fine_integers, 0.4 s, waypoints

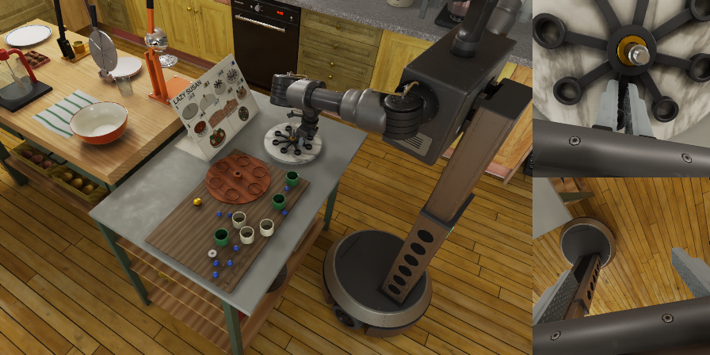R 323 -417 500, 0 0 -100, 0 -100 0, 110. L 499 93 37, 17 3 -98, 18 -98 0, 9. Base. Camera -201 1068 1138, 46 -49 -75, -73 -68 0
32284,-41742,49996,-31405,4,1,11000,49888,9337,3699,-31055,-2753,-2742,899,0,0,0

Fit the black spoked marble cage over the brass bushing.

32338,-41735,49985,-31407,-2,6,11000,49741,9050,3394,-30996,-2782,-2914,654,14,0,-1
